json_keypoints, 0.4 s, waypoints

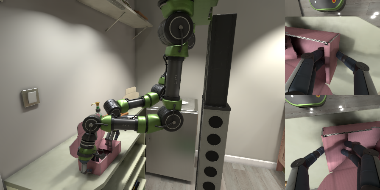R 424 174 54, 14 14 -98, -1 99 14, 43, tips 0 -27 144, 12 37 146, -12 29 146. L 427 367 35, 12 -36 -93, 6 93 -35, 6, tips 0 17 144, 12 -7 144, -12 -6 146. Base. Camera -12 924 540, 31 -92 -23, -95 -31 0
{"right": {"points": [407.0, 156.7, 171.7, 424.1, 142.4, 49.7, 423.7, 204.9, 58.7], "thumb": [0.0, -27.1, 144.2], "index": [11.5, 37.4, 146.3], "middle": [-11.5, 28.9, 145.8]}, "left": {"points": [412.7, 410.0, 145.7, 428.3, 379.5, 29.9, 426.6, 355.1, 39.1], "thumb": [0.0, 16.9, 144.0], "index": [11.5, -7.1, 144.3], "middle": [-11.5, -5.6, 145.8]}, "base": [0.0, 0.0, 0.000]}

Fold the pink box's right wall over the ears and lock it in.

{"right": {"points": [407.8, 163.9, 155.7, 424.0, 138.5, 35.9, 424.6, 196.8, 37.8], "thumb": [0.0, -24.7, 144.2], "index": [11.5, 36.1, 146.3], "middle": [-11.5, 25.3, 145.8]}, "left": {"points": [412.7, 410.1, 142.6, 428.2, 376.6, 27.9, 426.9, 358.0, 35.0], "thumb": [0.0, -6.2, 133.5], "index": [11.5, 9.3, 137.2], "middle": [-11.5, 14.4, 134.8]}, "base": [0.1, 0.0, 0.000]}
